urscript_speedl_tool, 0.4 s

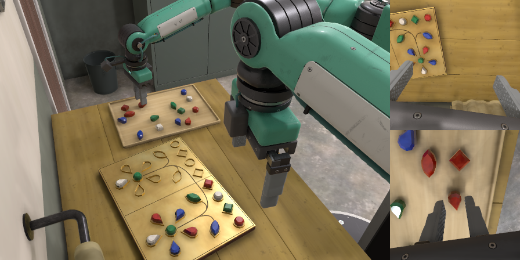R -179 626 891, 0 100 0, -56 0 83, 27. L 84 350 328, 0 100 0, 23 0 -97, 110. Camera 1465, 0 65 76, 100 0 0

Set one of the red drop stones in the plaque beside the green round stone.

speedl(in_tool([0.000, 0.001, 0.028, 0.00, 0.00, 0.00]), a=5) # right
rq_move(192) # right
speedl(in_tool([0.000, 0.000, 0.000, 0.00, 0.00, 0.00]), a=5) # left
rq_move(0) # left
